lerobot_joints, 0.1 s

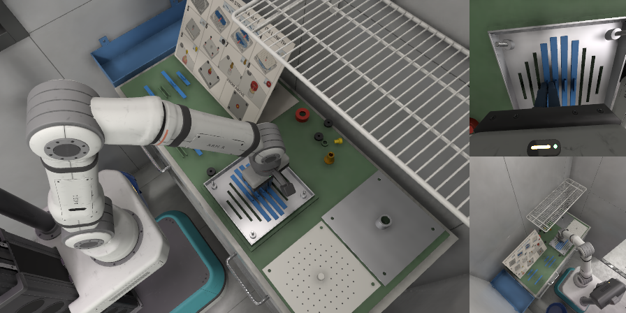R joints 23 16 116 1 47 -113, 474 -171 35, 0 1 -100, -100 0 0, 3. Torso joints 358. Base. Camera 262 -434 868, 21 41 -89, 80 -60 -9
{"j1.pos": 22.6, "j2.pos": 16.4, "j3.pos": 116.2, "j4.pos": 0.5, "j5.pos": 47.3, "j6.pos": -113.2, "grip.pos": 3, "t1.pos": 357.6, "forward.pos": 0.0, "left.pos": 0.0, "turn_left.pos": 0.0}

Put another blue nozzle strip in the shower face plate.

{"j1.pos": 22.6, "j2.pos": 16.4, "j3.pos": 116.2, "j4.pos": 0.5, "j5.pos": 47.3, "j6.pos": -113.3, "grip.pos": 16, "t1.pos": 357.6, "forward.pos": 0.0, "left.pos": 0.0, "turn_left.pos": 0.0}
